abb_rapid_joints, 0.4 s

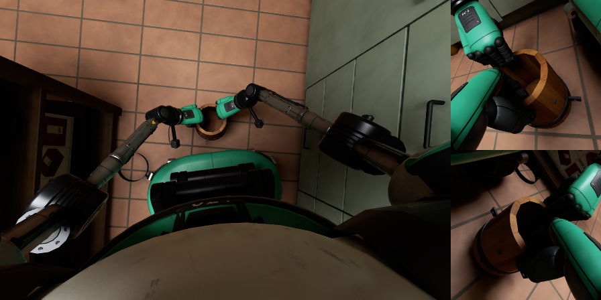R joints 43 18 -58 50 84 -41 -109, 386 -79 171, 5 0 -100, -22 98 -1, 0, tips 16 38 124, 17 60 126, 7 45 63, -10 42 56, -22 41 51. L joints 30 14 -42 58 -115 38 100, 359 48 176, -12 0 -99, -22 98 2, 0, tips 17 -37 123, 18 -59 126, 7 -45 62, -10 -42 56, -22 -42 51. Torso joints 20. Base. Head -8 62. Camera 249 -9 964, -2 -7 -100, -12 -99 7
T_ROB_R: MoveAbsJ [42.6,18.3,-58.2,49.6,84.1,-41.3,-108.7], vmax, fine, tool0;
T_ROB_R: g_MoveTo 0.0;
T_ROB_R: Set_thumb [16.3,38.1,123.6];
T_ROB_R: Set_index [17.4,59.8,125.7];
T_ROB_R: Set_middle [6.6,44.9,63.1];
T_ROB_R: Set_ring [-9.8,42.0,56.1];
T_ROB_R: Set_little [-21.8,41.2,50.9];
T_ROB_L: MoveAbsJ [30.0,14.2,-41.6,57.9,-114.9,38.3,100.4], vmax, fine, tool0;
T_ROB_L: g_MoveTo 0.0;
T_ROB_L: Set_thumb [17.0,-37.2,123.5];
T_ROB_L: Set_index [18.4,-59.3,125.8];
T_ROB_L: Set_middle [6.7,-45.0,62.4];
T_ROB_L: Set_ring [-10.4,-42.0,56.0];
T_ROB_L: Set_little [-22.0,-41.9,51.1];
Set_torso [19.8];
Set_base [0.0,0.0,0.0];
Set_head [-8.1,61.9];

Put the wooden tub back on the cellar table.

T_ROB_R: MoveAbsJ [42.9,23.3,-61.6,58.6,82.6,-40.8,-101.2], vmax, fine, tool0;
T_ROB_R: Set_thumb [17.1,55.5,116.4];
T_ROB_R: Set_index [19.4,39.9,117.7];
T_ROB_R: Set_middle [6.6,44.9,63.0];
T_ROB_R: Set_ring [-9.9,42.2,55.9];
T_ROB_R: Set_little [-21.0,40.4,51.5];
T_ROB_L: MoveAbsJ [28.1,17.4,-41.9,65.8,-118.3,40.2,106.8], vmax, fine, tool0;
T_ROB_L: g_MoveTo 0.3;
T_ROB_L: Set_thumb [18.3,-54.1,116.6];
T_ROB_L: Set_index [19.6,-37.8,116.9];
T_ROB_L: Set_ring [-10.2,-41.9,56.0];
T_ROB_L: Set_little [-21.4,-41.1,51.0];
Set_base [0.1,0.0,0.0];
